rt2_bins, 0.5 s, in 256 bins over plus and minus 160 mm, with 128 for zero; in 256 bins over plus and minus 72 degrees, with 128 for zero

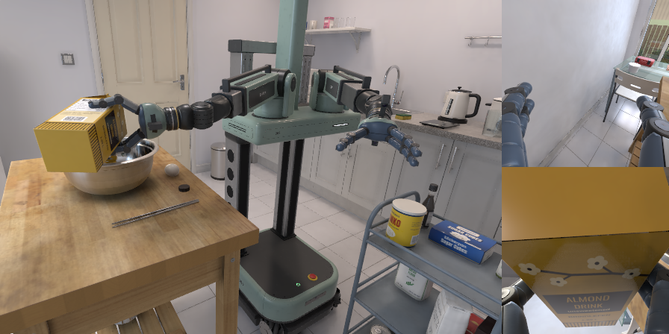R 235 -813 216, -12 -99 -6, -12 7 -99, 88, tips 0 -52 145, 12 53 146, -12 53 146. L 642 -339 208, 56 -79 -23, -81 -58 0, 126, tips 0 75 146, 12 -74 146, -12 -74 147. Camera 985 -902 386, -77 53 -36, 55 83 5

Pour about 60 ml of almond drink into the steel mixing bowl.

0 128 128 128 128 128 128 108 128 128 128 128 128 128 128 128 128 128 128 128 128 128 128 0 128 128 128 128 128 128 128 128 128
